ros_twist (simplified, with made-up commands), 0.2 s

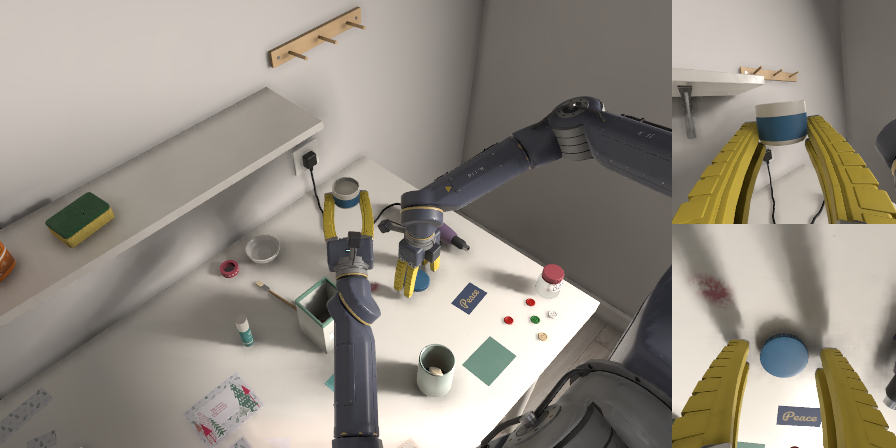R 572 -96 15, 0 0 -100, 17 -99 0, 80. L 681 20 282, 77 -55 33, -59 -81 0, 50. Camera 30 485 1068, 57 -38 -73, -61 -79 -6

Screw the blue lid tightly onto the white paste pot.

right_twist: {linear: {x: 0.001, y: 0.000, z: -0.028}, angular: {x: 0.00, y: 0.00, z: 0.00}}
right_gripper: {position: 0.080}
left_twist: {linear: {x: 0.000, y: 0.000, z: 0.000}, angular: {x: 0.00, y: 0.00, z: 0.00}}
left_gripper: {position: 0.040}
